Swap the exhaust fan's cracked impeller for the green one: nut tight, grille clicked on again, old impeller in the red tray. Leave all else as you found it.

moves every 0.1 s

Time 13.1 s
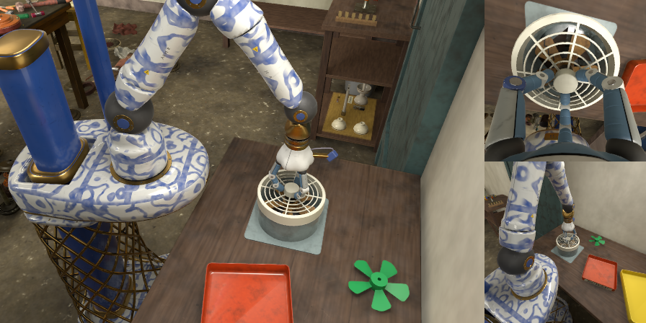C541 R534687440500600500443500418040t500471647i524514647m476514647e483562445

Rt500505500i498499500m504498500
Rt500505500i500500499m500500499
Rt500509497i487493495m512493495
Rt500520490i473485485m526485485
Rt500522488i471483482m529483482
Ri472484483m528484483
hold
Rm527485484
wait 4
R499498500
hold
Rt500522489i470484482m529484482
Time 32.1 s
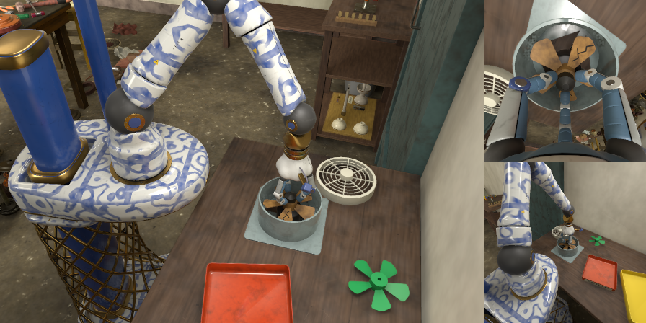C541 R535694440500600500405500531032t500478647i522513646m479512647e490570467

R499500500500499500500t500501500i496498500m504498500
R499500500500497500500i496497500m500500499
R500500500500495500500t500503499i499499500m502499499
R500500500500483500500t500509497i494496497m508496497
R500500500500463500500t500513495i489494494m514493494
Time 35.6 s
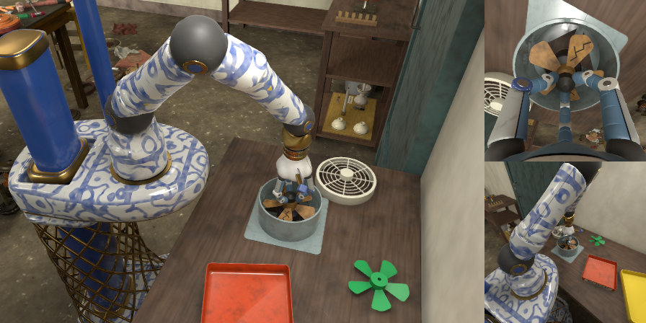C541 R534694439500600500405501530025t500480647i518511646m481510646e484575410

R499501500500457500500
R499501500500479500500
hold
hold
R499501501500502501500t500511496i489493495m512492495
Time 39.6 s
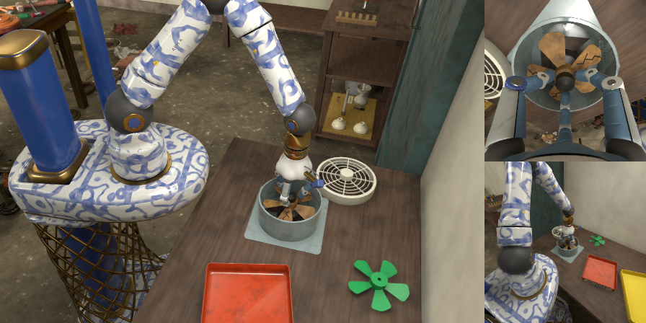C541 R534694440500600501400500504037t500473646i523513646m477513646e490570467

R500499500500533500500
hold
R500500500
hold
R500500500500500500500
hold
Rt500505500i496498500m504498500
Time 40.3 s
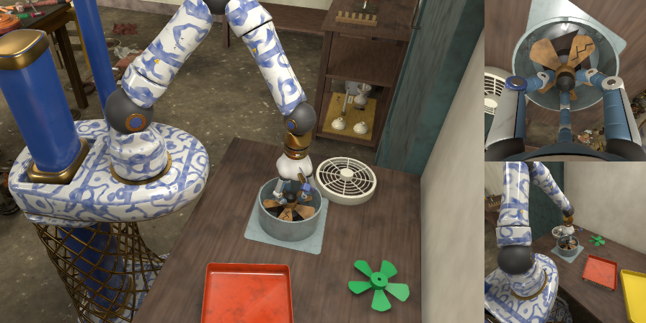C541 R535694440500600501406500533037t500473646i523513646m477513646e490571470

R500499500500499500500
R500499500500498500500t500505500m504498500
Rt500505500i496498500m504498500
R500499500500497500500t500501500i499499500m501499500
R500499500500495500500t500505498i493496497m507496497
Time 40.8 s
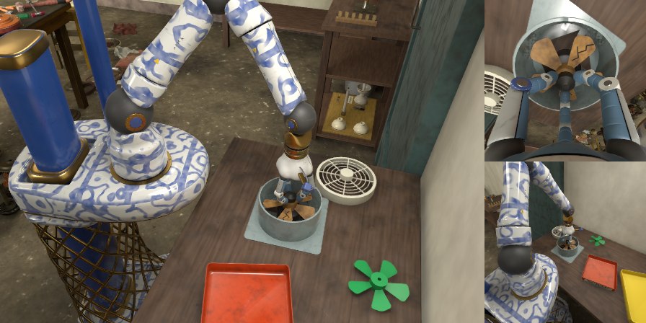C541 R535694440500600501405500530029t500478647i520512647m480511647e490571469

R500500500500483500500t500510495i487492493m513493493
R500500500500464500500t500513493i484490491m517491491
R500499499500450500500
R500499499500445500500t500512495
R500498500500445500500i487491493
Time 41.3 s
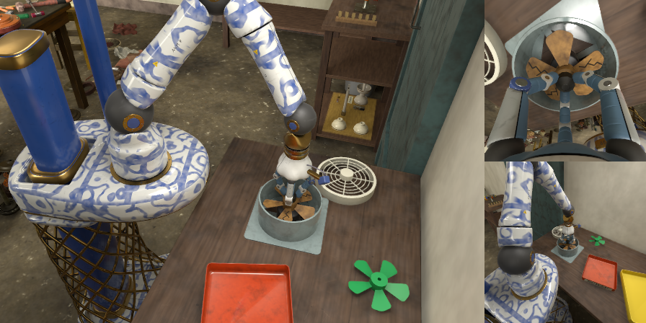C541 R535694440500600501407500464026t500480646i518511646m481510646e489569463

R500498500500445500500i487490493m516492492
R500499500500445499500
R500498500500445499500e496494479
R500498500500445500500
R500499500500445500500
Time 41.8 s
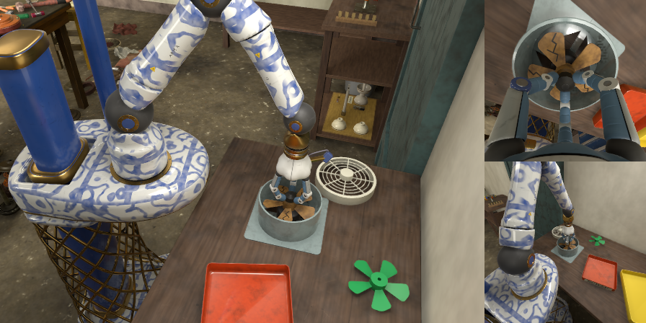C541 R534694440500600500483500401026t500479646i518511646m482510646e488566453

R500499500500445500500
R500499500500445500500
R500499500500445500500
R500499500500445500500
R500499500500445500500
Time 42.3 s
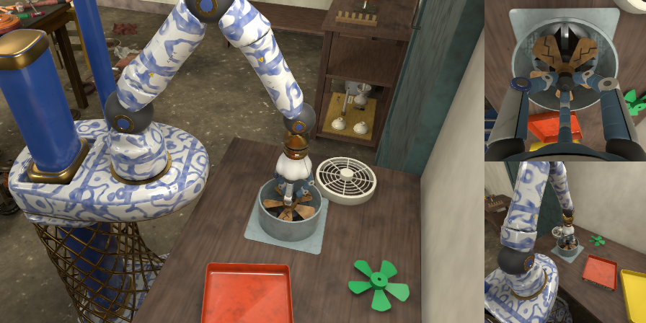C541 R534694440500600500569500427025t500480646i518511646m482510646e487566444

R500499500500445500500
R500499500500445500500
R500499500500445500500
R500499500500445500500
R500499500500445500500
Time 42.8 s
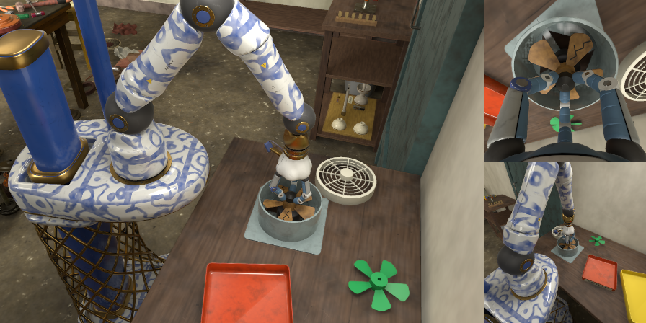C541 R534694440500600500595500532025t500480646i518511646m482510646e486566435

R500498500500445500500
R500498500500445500500
R500499500500446499500
R500499500500445499500
R500498500499445500500
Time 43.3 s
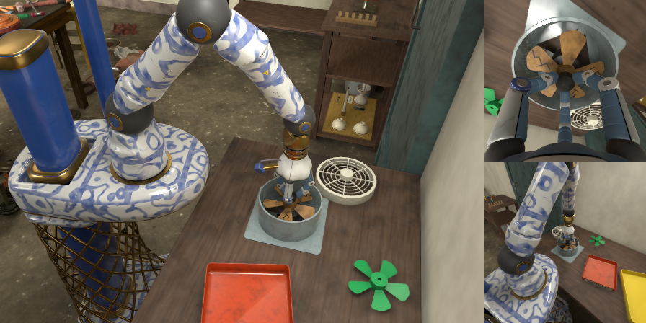C541 R534694440500600501522499598025t500479646i518511646m482510646e485568426

R500498500499445500500
R499499500500445499500
R499499500500445499500
R500498500499445500500t500512494i487490493m515493492e497509478
R500498500499445500500
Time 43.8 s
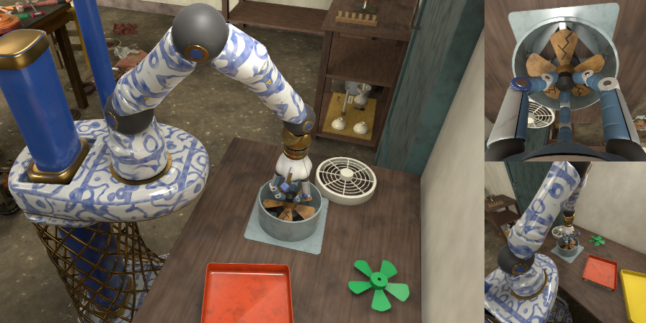C541 R534694440500600500428500569025t500479646i518511646m482510646e484572415

R499499499500445499500
R499498499500445499500
R500497499500456499500
R500497499500475500500
R499496500500490500500
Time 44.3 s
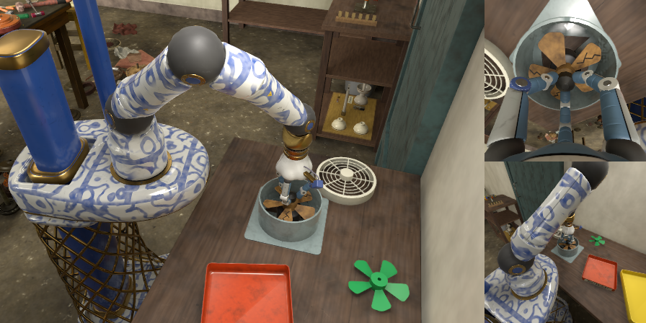C541 R534694439500600501400500493026t500479646i518511646m482510646e483577407

hold
hold
R499499500500500500500
hold
hold
hold
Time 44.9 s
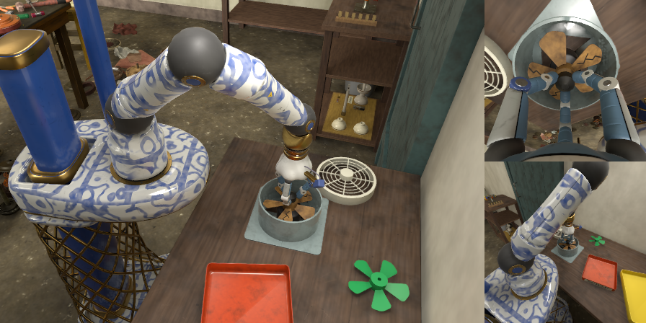C541 R534694439500600500400500491026t500479646i518510646m483510646e483577406

R500497500500501500500t500511495i489492494m512493494
R500496500500503500500t500505498i495497498m505497498
R500496500500505499500t500499500i500501500m499500500
R500497500500509499500t500499500i501500500m499500500
R499498500500527500500t500498500i501500500m499500500
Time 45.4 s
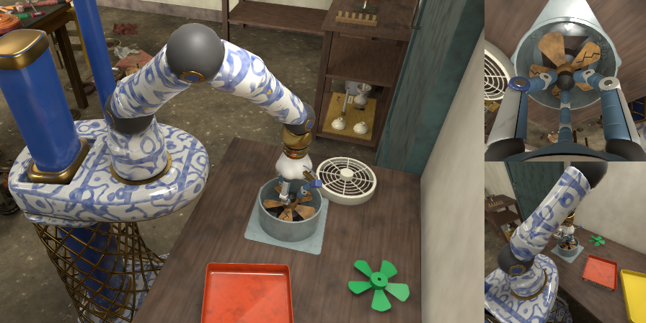C541 R534693439500600500400500499030t500477647i520511647m481512646e483576407

R500499500501545501500i501501499m499501499
R500499500501554501500t500498499i502501499m498501499
R500500500500555501500
R500500501500555501500t500498500i502501500m498501500
R500500501500556500500i501501501m498501501
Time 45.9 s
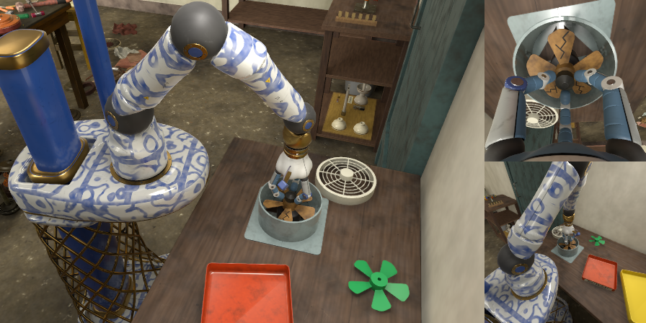C541 R534693440500600500449500586035t500474646i522512646m479513646e484571417

R500500500500556500500
R500500500501555500500
R500499500501555500500i500501500
R500499500501555501500
R500500500500555501500t500499500
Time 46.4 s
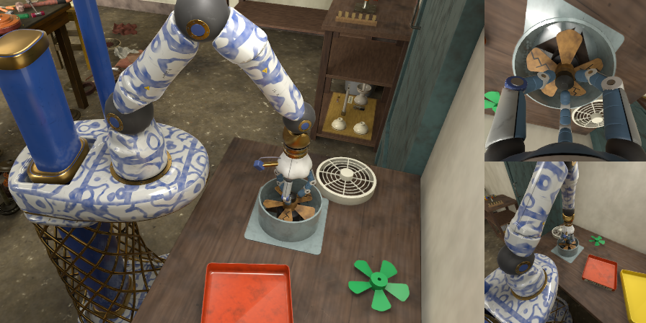C541 R534693440500600500548499588037t500474646i523513646m477513646e485567428

R500500500500556501500
R500500500501556500500
R500500500501555500500
R500500500500555501500
R500500500500555501500
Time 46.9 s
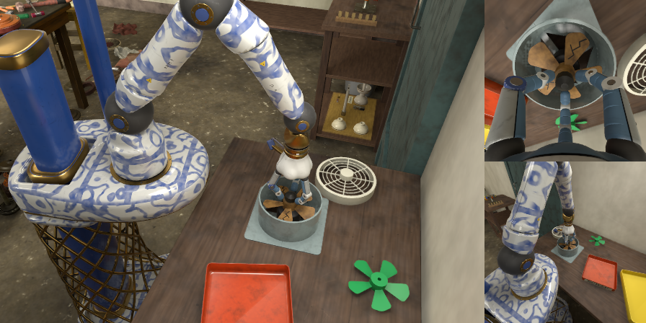C541 R534693440500600500600500503037t500473646i523514646m477513646e486566437

R500500500500555500500
R500499500500555500500
R500499500500556500500e501499513
R500500500500556500500
R499500500500555500500
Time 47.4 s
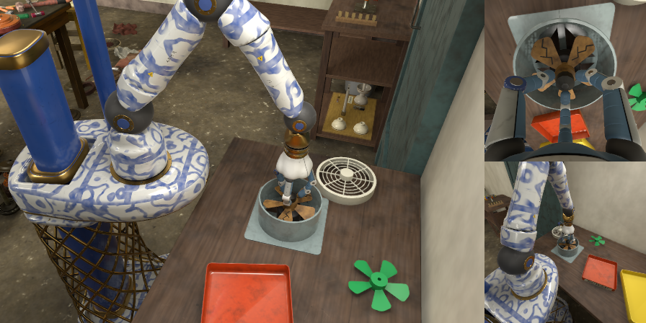C541 R534693440500600500553500415037t500473646i523514646m477513646e487565445

R500500500500555500500
R500500500500555500500
R500500500500555500500
R500500500500556500500
R500500500500556499500
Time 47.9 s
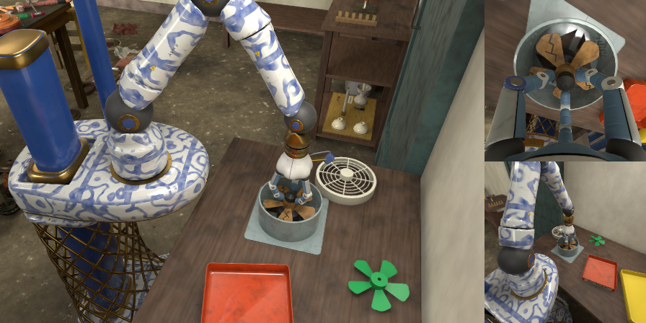C541 R535693440500600500454500411037t500473646i523514646m477513646e488566455

R500500500500555499500
R500499500500555500500
R500500500500555500500
R500500500500555500500
R499500500500555500500
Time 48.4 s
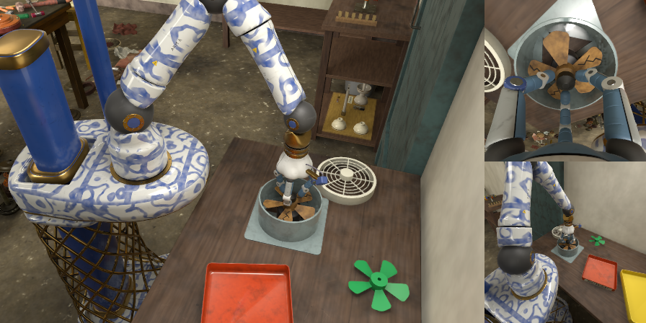C541 R535693440500600500400500494037t500473646i523514646m477513646e489569464

R500500500500552500500
R500500500500533500500
hold
hold
hold
hold
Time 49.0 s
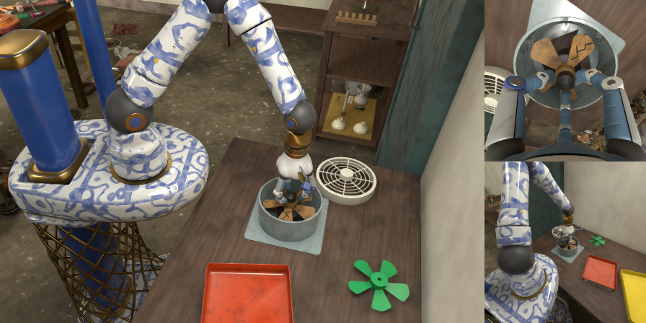C541 R535693440500600500406500533037t500473646i523514646m477513646e489570470

hold
Rt500504500i496498500m504498500
R500500500500499500500
Rt500504500i496498500m504497500
R500500499500498500500t500504500i496497500m504497500
R500500499500496500500t500504500i501500500m504497500
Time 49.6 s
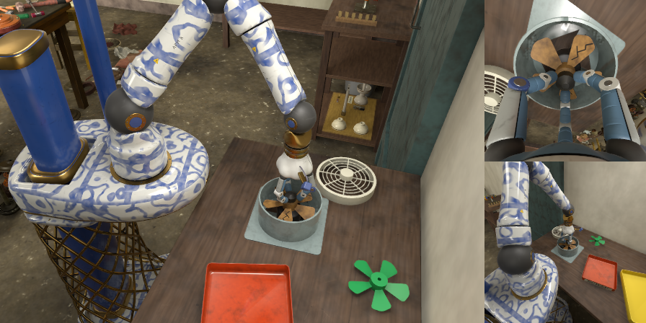C541 R535693440500600500405500531029t500477646i519512647m481511647e489570469

R500500500500491500500t500501500i497498499m503498499
R500501500500473500500t500506497i491494495m510495495
R500501500500455500500t500508496i487492494m512494493
R500500499500447500500t500509496m512494494
R500499499500445500500t500509496i487492494m514493493e497494478
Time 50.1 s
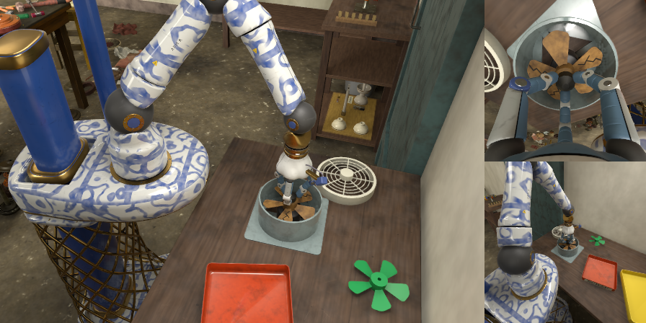C541 R535693440500600500404500474026t500479646i518511646m482510646e489568464

R500500500500445500500t500510495i486491493m516492492
R501500500500445500500t500511495i485490492
R500499500500445500500
R500499500500445500500
R501500500500445500500
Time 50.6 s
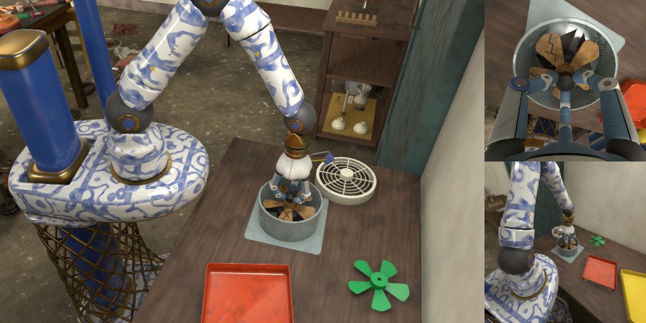C541 R534693440500600500473500404026t500479646i518511646m482510646e488566454

R501500500500445500500
R500499500500445500500
R500499500500445500500
R500500500500445500500
R500500500500445500500
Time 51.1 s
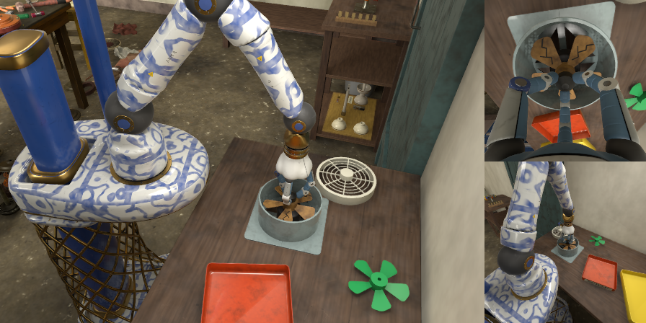C541 R534693439500600500569500427025t500479646i518511646m482510646e487565445

R500499500500445500500
R500499500500445500500
R500500500500445500500m517493492
R500500500500445500500
R500499501500445500500
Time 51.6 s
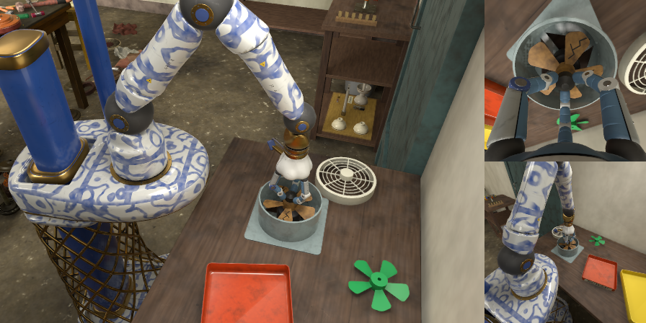C541 R534693439500600500598500521025t500479646i518511646m482510646e486566436

R500500501500445500500
R500500501500445499500
R500499500500445499500
R500499500499445500500
R500500501499445500500e498506479
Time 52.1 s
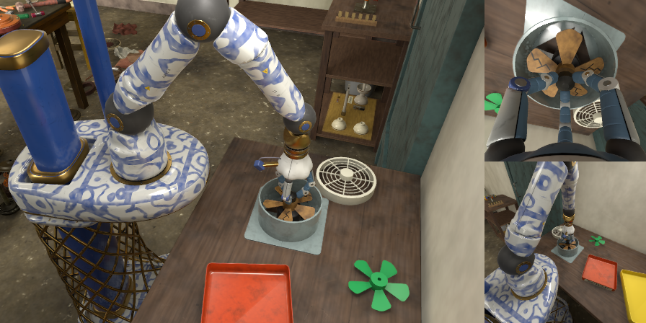C541 R534693439500600500532500595025t500479646i518511646m483510646e485567427

R499500500500445500500
R499500500500445499500
R500500500500446499500
R500499500499446500500
R500500499499445500500
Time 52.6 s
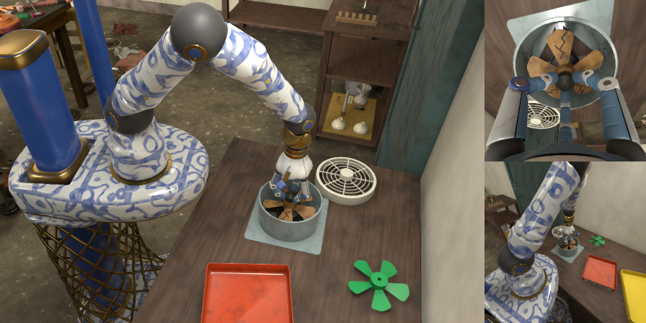C541 R534693439500600500436500577025t500479646i519510646m483510646e484571416

R499500500500445499500
R499500500500445499500
R500500500500448500500
R500498500499465500500i484492492
R500497500500483499500
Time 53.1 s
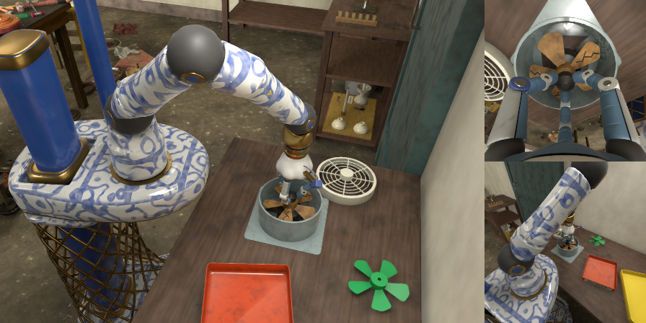C541 R534693439500600500400500496025t500479646i518511646m483510646e482576407

hold
R500500499500499500500
hold
hold
R500494500500501500500
